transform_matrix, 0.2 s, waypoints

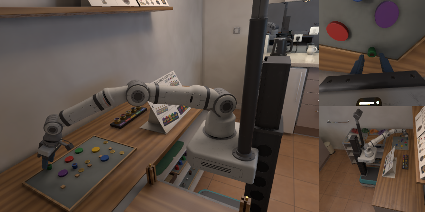R 723 516 44, 39 17 -91, -40 92 0, 40. Base. Camera -135 900 625, 47 -79 -40, -87 -48 -8
matrix: -0.832 -0.398 0.386 0.723 -0.361 0.917 0.169 0.516 -0.421 0.001 -0.907 0.044; gripper: 0.040
base: 0.000 0.000 0.000

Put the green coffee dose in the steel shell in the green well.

matrix: -0.832 -0.398 0.386 0.726 -0.360 0.917 0.170 0.518 -0.422 0.002 -0.907 0.038; gripper: 0.020
